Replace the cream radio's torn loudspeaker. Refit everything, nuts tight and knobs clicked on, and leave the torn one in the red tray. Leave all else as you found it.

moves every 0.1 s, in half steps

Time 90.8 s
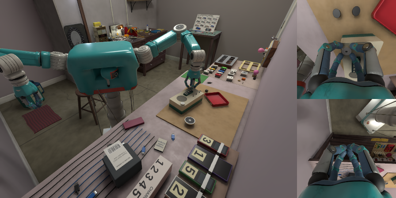C538 R357607377500600500599500516005t500491624i509500624m500509623r491500623e294555413 L569630452500600501597500474028t500521623i521500623m500479623r479500623e553559520

L500498500497620499500i501500500m500499500
L500498500498620501500
L499496503500622500500e502506499
L498496501500622500500
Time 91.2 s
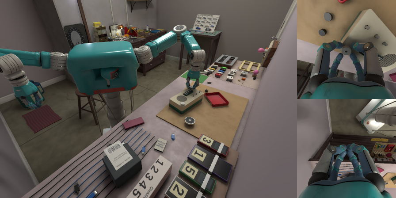C538 R357607377500600500599500516005t500491624i509500624m500509623r491500623e294555413 L569630452500600500540500408030t500522623i522500623m500478623r478500623e553561521

L500498500500620500500e503508501
L500498500499620498500
L500498500499622498500e501506502
L501498502500622500500
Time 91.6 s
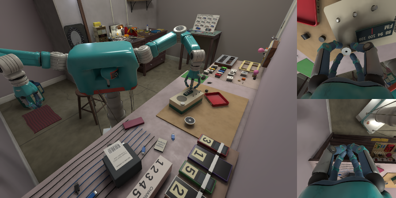C538 R357607377500600500599500516005t500491624i509500624m500509623r491500623e294555413 L569630452500600500454500411030t500522623i522500623m500478623r478500623e553562521

L501498502500622500500e501506502
L500498500500622500500
L498498501500622500500e502510504
L499496503500620500500
